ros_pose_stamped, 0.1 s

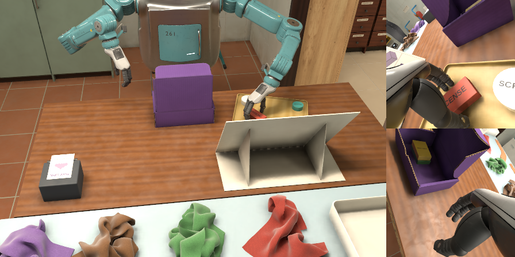R 470 -243 987, -22 -14 -97, 80 54 -26, 50, tips 15 14 124, 22 79 125, 4 79 125. L 574 289 861, 0 1 -100, -59 81 1, 64, tips 15 -7 125, 21 -86 126, 4 -86 126. Base. Camera 1879 -30 1866, -77 4 -63, 5 100 0
right_pose: {position: {x: 0.4700, y: -0.2432, z: 0.9865}, orientation: {x: -0.467, y: -0.875, z: 0.114, w: 0.063}}
right_gripper: {position: 0.0501}
right_thumb: {thumb_x: 0.0150, thumb_y: 0.0143, thumb_z: 0.1242}
right_index: {index_x: 0.0215, index_y: 0.0794, index_z: 0.1254}
right_middle: {middle_x: 0.0041, middle_y: 0.0795, middle_z: 0.1252}
left_pose: {position: {x: 0.5743, y: 0.2885, z: 0.8612}, orientation: {x: -0.310, y: 0.951, z: 0.003, w: 0.000}}
left_gripper: {position: 0.0642}
left_thumb: {thumb_x: 0.0149, thumb_y: -0.0071, thumb_z: 0.1246}
left_index: {index_x: 0.0214, index_y: -0.0862, index_z: 0.1257}
left_middle: {middle_x: 0.0037, middle_y: -0.0864, middle_z: 0.1255}
base: {forward: 0.0000, left: 0.0000, turn_left: 0.000}

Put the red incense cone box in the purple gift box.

right_pose: {position: {x: 0.4700, y: -0.2433, z: 0.9864}, orientation: {x: -0.467, y: -0.875, z: 0.114, w: 0.063}}
right_gripper: {position: 0.0503}
right_thumb: {thumb_x: 0.0151, thumb_y: 0.0140, thumb_z: 0.1243}
right_index: {index_x: 0.0216, index_y: 0.0795, index_z: 0.1253}
right_middle: {middle_x: 0.0042, middle_y: 0.0793, middle_z: 0.1252}
left_pose: {position: {x: 0.5745, y: 0.2886, z: 0.8617}, orientation: {x: -0.310, y: 0.951, z: 0.003, w: 0.001}}
left_gripper: {position: 0.0479}
left_thumb: {thumb_x: 0.0149, thumb_y: -0.0167, thumb_z: 0.1246}
left_index: {index_x: 0.0214, index_y: -0.0772, index_z: 0.1258}
left_middle: {middle_x: 0.0037, middle_y: -0.0757, middle_z: 0.1255}
base: {forward: -0.0001, left: 0.0000, turn_left: 0.000}
